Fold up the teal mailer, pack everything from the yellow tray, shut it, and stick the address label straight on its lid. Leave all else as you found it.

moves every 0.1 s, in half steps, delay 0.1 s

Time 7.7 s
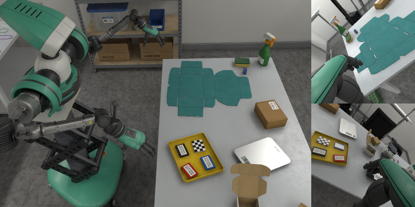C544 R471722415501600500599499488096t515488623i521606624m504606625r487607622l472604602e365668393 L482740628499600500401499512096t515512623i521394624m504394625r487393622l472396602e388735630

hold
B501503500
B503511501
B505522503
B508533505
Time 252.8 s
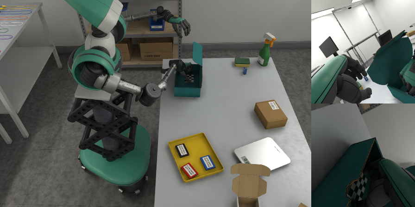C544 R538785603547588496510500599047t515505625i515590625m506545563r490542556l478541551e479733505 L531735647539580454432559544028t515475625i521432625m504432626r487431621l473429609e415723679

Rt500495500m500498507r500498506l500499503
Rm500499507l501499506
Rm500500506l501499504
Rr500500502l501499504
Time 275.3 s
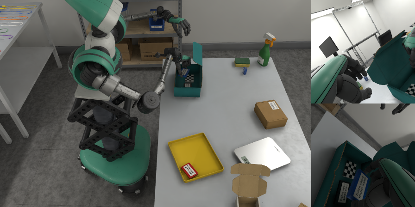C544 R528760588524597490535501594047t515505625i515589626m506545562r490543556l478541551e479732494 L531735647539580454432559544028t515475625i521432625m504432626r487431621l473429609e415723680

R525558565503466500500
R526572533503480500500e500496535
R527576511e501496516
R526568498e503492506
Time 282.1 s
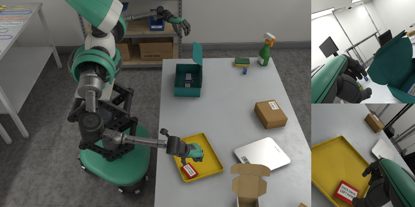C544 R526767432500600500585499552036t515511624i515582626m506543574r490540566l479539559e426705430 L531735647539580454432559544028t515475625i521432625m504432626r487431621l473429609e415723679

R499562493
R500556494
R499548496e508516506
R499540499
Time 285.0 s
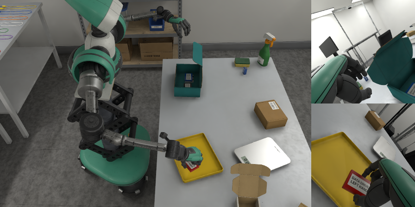C544 R525771430501600500586500551028t515518625i515577626m506545563r490541557l478541552e426706431 L531735647539580454432559544028t515475625i521432625m504432626r487431621l473429609e415723679

hold
R497484552500506500500
R491468607500512500500
R486458637500516500500
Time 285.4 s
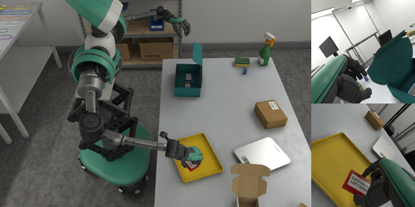C544 R525770433500600500587500550028t515518625i515577626m506545562r490542556l478542551e425704430 L531735647539580454432559544028t515475625i521432625m504432626r487431621l473429609e415723679

R486458637500516500500
R487460635500516500500
R487460635501516499500
R487458635503518500500
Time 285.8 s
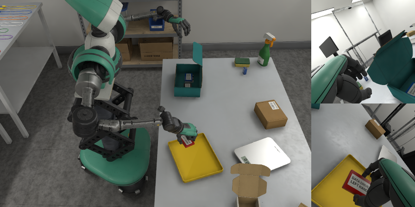C544 R522762461500600499592500540028t515518625i515577626m506545562r490542556l478542551e421696429 L531735647539580454432559544028t515475625i521432625m504432626r487431621l473429609e415723680

R487460635503518500500
R491466634501516501500
R495476636500516500500e575600534
R502490637500516500500e593604553
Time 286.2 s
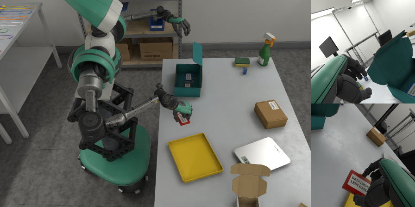C544 R520754489500600500596500529028t515518625i515577626m506545562r490542556l478542551e428707431 L531735647539580454432559544028t515475625i521432625m504432626r487431621l473429609e415723679

R508500638500516500500
R510508639500516500500
R511514640500516500500
R511516640500516500500
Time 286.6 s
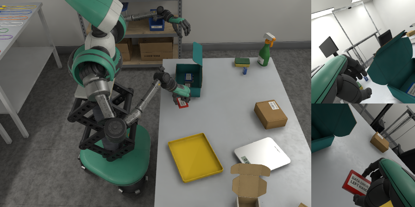C544 R521754516500600500598500518028t515518625i515577626m506545562r490542556l478542551e448727445 L531735647539580454432559544028t515475625i521432625m504432626r487431621l473429609e415723679

R511514640500516500500
R511514640501516499500e576530626
R511514640500516497500e568518628
R511516640499516499500e555508632
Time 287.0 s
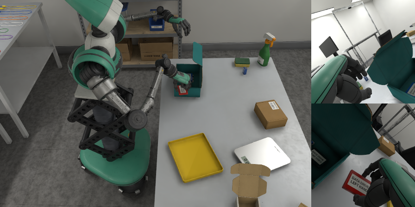C544 R523757545500600500600500506028t515518625i516577626m506545562r490542556l478542551e466738470 L531735647539580454432559544028t515475625i521432625m504432626r487431621l473429609e415723680

R511516638500516500500e542502633
R513526622501514499500
R517542597501510499500
R523560563501506499500
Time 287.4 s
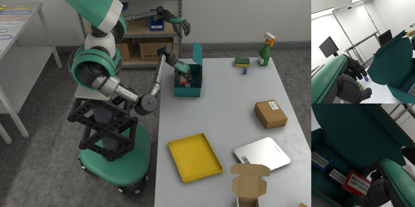C544 R526761572500600499600500495028t515518625i516577626m506545562r490542556l478542551e475739496 L531735647539580454432559544028t515475625i521432625m504432626r487431621l473429609e415723680

R530574532501504499500
R531574510
R530566500t502518496r500501500
R523554495
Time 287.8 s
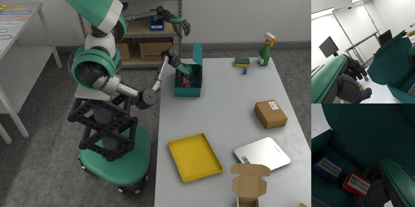C544 R531774582500600499600500491028t515518625i516577626m506545562r490542556l478542551e474740506 L531735647539580454432559544028t515475625i521432625m504432626r487431621l473429609e415723680

R511542495t502513498i501487498e497504497
R503522497t500504500i500495500
Rt499499500i500501500r500499500
R500498500t499499500i500501500
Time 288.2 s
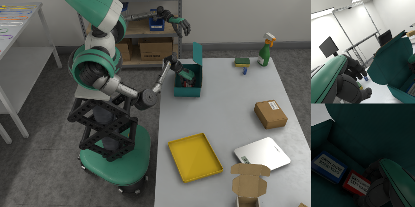C544 R535783581501600500600499491029t516517625i515578626m506545562r490543556l478542551e473741505 L531735647539580454432559544028t515475625i521432625m504432626r487431621l473429609e415723679

R500496500t499498500i500502500
R500494500t500498500i500502500
Rt500494500i500505500m500499502r500500501l500499501
Rt500493500i500506500m500499505r500499502l501497503
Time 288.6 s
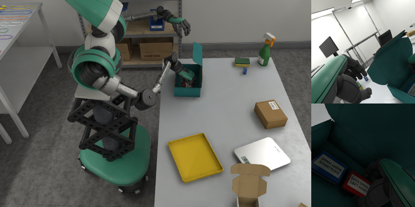C544 R535782581501600500600499491033t515515625i515580626m506545562r490542556l478542551e473741505 L531735647539580454432559544028t515475625i521432625m504432626r487431621l473429609e415723679

Ri500504500m500499506r500499506l500499503
Rt500498500m500500506r500499505l501499505
Rm500500506l501499504
R497494500m500500505r500500502l500499502
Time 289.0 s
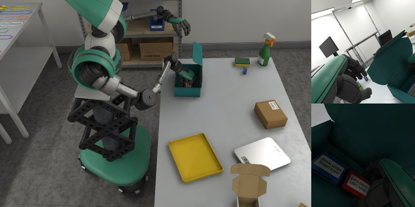C544 R535782581501600500600499491041t515509625i515585626m506544568r490541561l478540554e473741505 L531735647539580454432559544028t515475625i521432625m504432626r487431621l473429609e415723679

R484464501r500500502l500500502
R469432502m500500502r500500502l500500502
R461412496503498500500r500500502
R461408485508496500500r500500502
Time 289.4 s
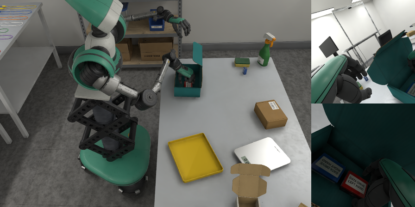C544 R532775581501600500600499491041t515509625i515585626m506544573r490540564l478539558e473741505 L531735647539580454432559544028t515475625i521432625m504432626r487431621l473429609e415723679

R466414458518490499500l501500501e497500435
R470428430530484500500e479510396
R473442404542480499500e449520361
R473450389550476497500e419520343
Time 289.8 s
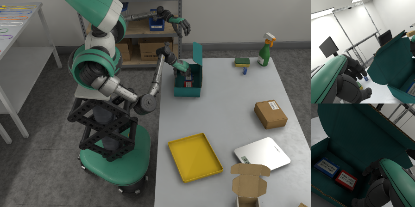C544 R525758574502599513600499498041t515509625i515585626m506544574r490540566l479539559e472741492 L531735647539580454432559544028t515475625i521432625m504432626r487431621l473429609e415723679

R471452382551474496500e395506338
R472456392548476496500e389488355
R481470430533484497500
R492486471
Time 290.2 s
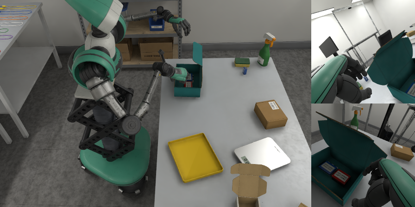C544 R519748553499589545599494513041t515509625i515585626m506544574r490541566l479539559e453742461 L531735647539580454432559544028t515475625i521432625m504432626r487431621l473429609e415723679

hold
hold
hold
hold
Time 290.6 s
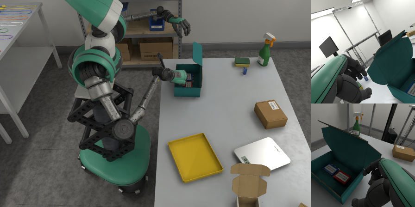C544 R518746550498586550598492516041t515509625i515585626m506544574r490541566l479539559e449741457 L531735647539580454432559544028t515475625i521432625m504432626r487431621l473429609e415723680

hold
hold
R500500500
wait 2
Rt500499500i500501500m500499501
Rt500495500i501506500m500500511r500500503l500499501
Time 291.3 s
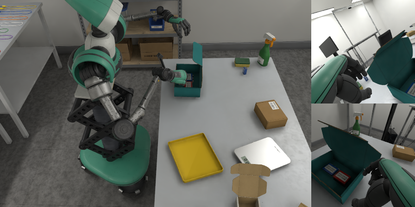C544 R518746550498586550598493516041t515509625i515585626m506544574r490541566l479539559e449741457 L531735647539580454432559544028t515475625i521432625m504432626r487431621l473429609e415723680

Rt500487500i503513500m499509532r499501525l501498514
Rt500482499i505517499m498538547r497526551l499509538
Rt500484498i505511499m498560538r497553552l494540547
Ri503508498m499553518r498565530l491566528
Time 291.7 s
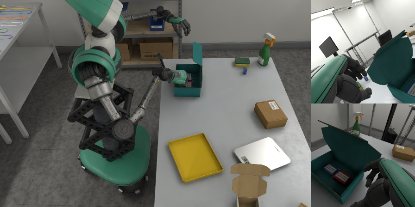C544 R518746550498586550598493516073t515494625i519601625m505563616r489549605l479539586e449741457 L531735647539580454432559544028t515475625i521432625m504432626r487431621l473429609e415723680

Rm500526502r500539507l492555506
Rm500510499r501518498l499526495
Rm500504500r500507498l501509495
R507498496503502500500t500507501i500493501m500496500r500501499l501497501
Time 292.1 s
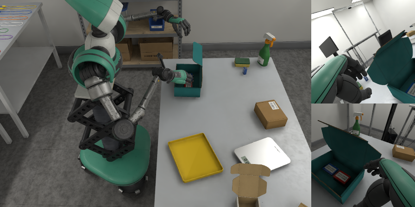C544 R518746550498586550598493516096t515488623i521606624m504604625r488603623l472600605e449741457 L531735647539580454432559544028t515475625i521432625m504432626r487431621l473429609e415723680

R542488483520510503500t500513501i500487501m500488500r500493499l500492504
R580478472537520507500t500516501i500484501m500487500r500489500l500489505
R602474465546524509500t500513500i500487500m500487500r500489500l500488502
R602476465548524507500t500513500i500487500m500488500r500488500l500489501
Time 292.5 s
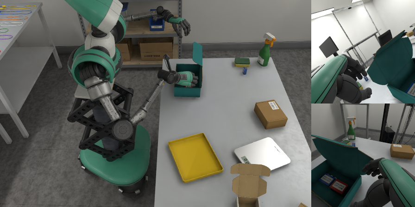C544 R529743546501577564600494506075t515502624i521591625m504593625r488596622l472591609e449742457 L531735647539580454432559544028t515475625i521432625m504432626r487431621l473429609e415723680

R597482466547524506500t500514500i500487500m500488500r500488500l500489500
R587486470541522506500t500514500i500488500m500488500r500488500l500489500
R556492481525516504500t500511500i500488500m500488500r500488500l500490500
Rt500509500i500495500m500488500r500488500l500496500
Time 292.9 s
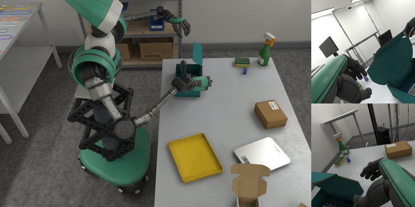C544 R548739541508554584600500490044t515518624i521576625m504578625r488581622l472576609e450745462 L531735647539580454432559544028t515475625i521432625m504432626r487431621l473429609e415723680

Rt500502500i500495500m500495500r500489500l500497500
Rt500502500i500497500m500496500r500495500
Ri500499500m500499500r500497500
Rt501511498i500495499m500497499
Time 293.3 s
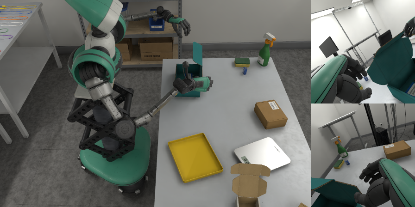C544 R549738540510553584599500488031t515523624i521569625m504570625r488570622l472571609e451745463 L531735647539580454432559544028t515475625i521432625m504432626r487431621l473429609e415723680

R500500503t501500500i501500500m499500500
Rt501508498i500495499m500498499
Rt499497501i500501501m500500501
Rt499498501
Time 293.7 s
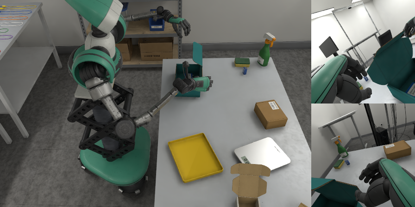C544 R549739541510553584599500488023t516529623i521566625m504568624r488569622l472571609e451746463 L531735647539580454432559544028t515475625i521432625m504432626r487431621l473429609e415723680

hold
Ri500501500
L500498500
L501494499497500497500
L507488496495500494500
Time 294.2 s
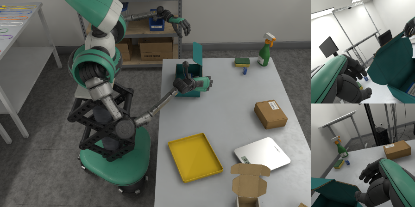C544 R549739541510553584599500488028t515526625i521568626m504568626r488569622l472571609e451745463 L531735647539580454432559544028t515475625i521432625m504432626r487431621l473429609e415723680

L511480495490498490500e501502499
L517470495488496484500e503500500
L521462496484494480500e501504499
L526456498480490478500e506508497
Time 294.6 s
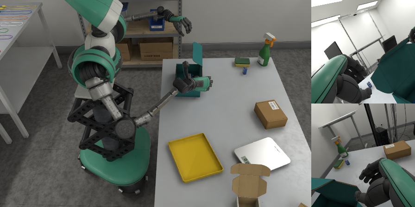C544 R549739541510553584599500488028t515526625i521568626m504568626r488569622l472571609e451745463 L534730646547573450437567538028t515475625i521432625m504432626r487431621l473429609e416723679

L530450502475488477500e507510496
L534448510474484475500e507510496
L536448521471478475500e509512495
L540454531470472479500e509512495
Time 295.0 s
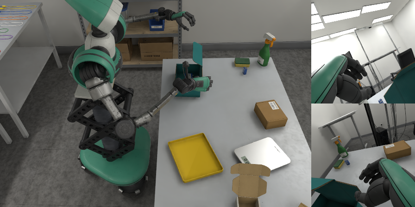C544 R549739541510553584599500488028t515526625i521568626m504568626r488569622l472571609e451745463 L541719647563554444447582520028t515475625i521432625m504432626r487431621l473429609e417725679

L543462540469468485500e511514495
L542472548469464490500e513514493
L542490554470462498500e514516492
L543508555470464506500e514514492
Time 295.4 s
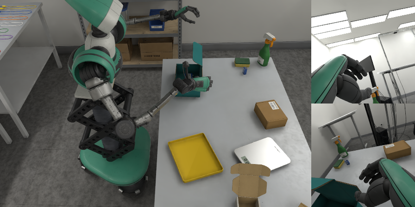C544 R549739541510553584599500488028t515526625i521568626m504568626r488569622l472571609e451746463 L550712656579536451454588490028t515475625i521432625m504432626r487431621l473429609e419727678

L542530551471466516500e517516492
L538548544472468526500
L534566534475474537500e517516492
L530578524476480542500e523512492
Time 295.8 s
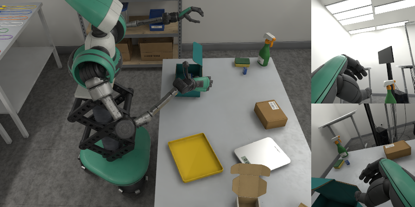C544 R549739541510553584599500488028t515526625i521568626m504568626r488569622l472571609e451745463 L559719666584539463448576462028t515475625i521432625m504432626r487431621l473429609e423730676

L525590509479490547500e526512492
L520592498479498550500e530514488
L515588481478508553500e536514488
L510574469479516550500e543510487
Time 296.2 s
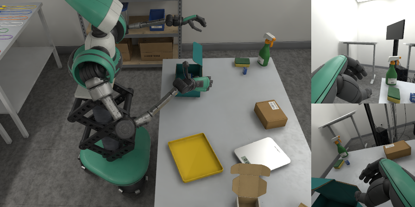C544 R549738541510553584599500488028t515526625i521568626m504568626r488569622l472571609e451746463 L563738667570559459429548449028t515475625i521432625m504432626r487431621l473429609e428732675

L506562459477524546500e547508486
L502542452476530542500e551502488
L498522445478536535500e553498489
L494502440478540526500e551496490
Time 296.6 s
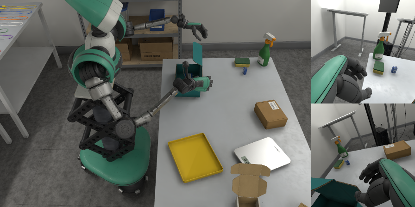C544 R549739541510553584599500488028t515526625i521568626m504568626r488569622l472571609e451745463 L563750657540568439410515458028t515475625i521432625m504432626r487431621l473429609e437734672

L491484440478542518500e547492489
L488474446480542511500e543490490
L486466456481538504500e537488490
L484468463484532501500e531492493
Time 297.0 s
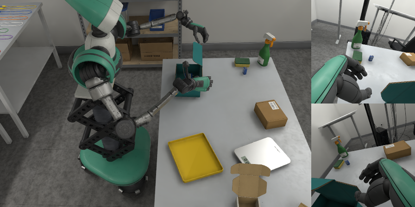C544 R549738541510553584599500488028t515526625i521568626m504568626r488569622l472571609e451745463 L560747644512561421401500485028t515475625i521432625m504432626r487431621l473429609e447733670

L488468470486526500500e524492494
L491478478492520500500e519494496
L495482489493512498500e511494498
L496490496497506500500
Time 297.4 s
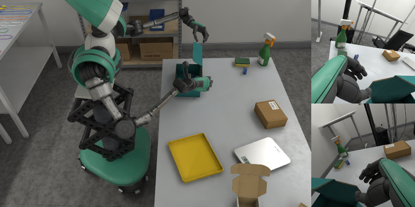C544 R549739541510553584599500488028t515526625i521568626m504568626r488569622l472571609e451746463 L558741639498554416400500503028t515475625i521432625m504432626r487431621l473429609e452731668

hold
L499500499500500500500
hold
Rt500501500i500499500m500499500r500499500 L500500500
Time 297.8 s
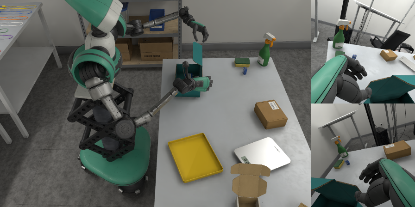C544 R549739541510553584599500488028t515526625i521568626m504568626r488569622l472571609e451745463 L557740638496553415400500504028t515475625i521432625m504432626r487431621l473429609e453731668

R502510511t500506500i500494500m500494500r500495500l500495500 L502510487500504500500
R506526530500498500500r500495500 L507526466500508500500t500499500i500501500m500501500
R507538543t500505500i500494500m500494500r500495500l500495500 L509538451500510500500t500495500i500505500m500506500r500505500l500505500
R508536544m500498500r500494500l500494500 L506538448500508500500
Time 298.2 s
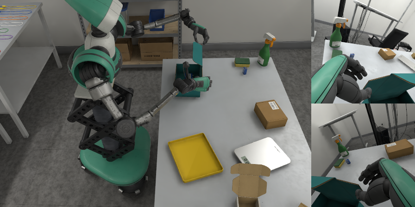C544 R550742544509553584599500489018t515530625i521563626m504563626r488565622l472567609e451746465 L558744634493553415400500508027t515475625i521432625m504432626r487431621l473429609e454732667

R505524531t501508498i500495499m500497499r500492500l500492500 L501526463t500495500i500505500m500506500r500505500l500505500
R500510514t500502500i500497500m500497500r500498500l500497500 L498512483t500495500i500505500m500506500r500505500l500505500
Rt500504500i500495500m500495500r500495500l500494500 L499500496i500505500m500506500r500505500l500505500
Ri500496500m500495500r500495500l500494500 Lt500495500i500506500m500506500r500505500l500505500
